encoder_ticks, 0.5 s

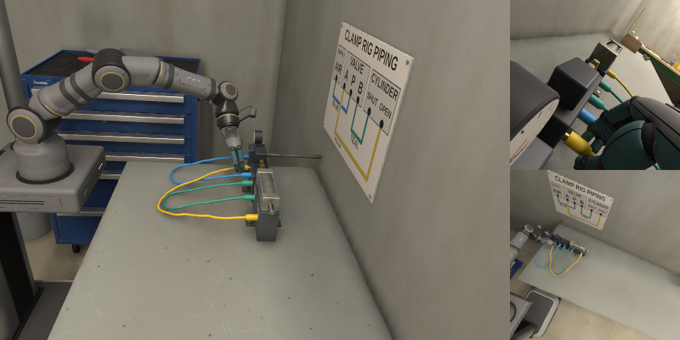R joints 7 49 28 66 -67 81 127, 615 -42 53, 21 -10 -97, -3 -99 10, 12, tips 13 27 105, 20 52 106, 5 50 106. Torso joints 488. Base. Camera 540 -991 571, 11 87 -48, 99 -8 9
2129,2605,2371,2799,1288,2970,3497,12,13,27,105,20,52,106,5,50,106,488,0,0,2048

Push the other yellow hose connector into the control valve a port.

2129,2605,2371,2798,1288,2971,3497,0,13,37,102,20,43,104,5,42,103,488,0,0,2048
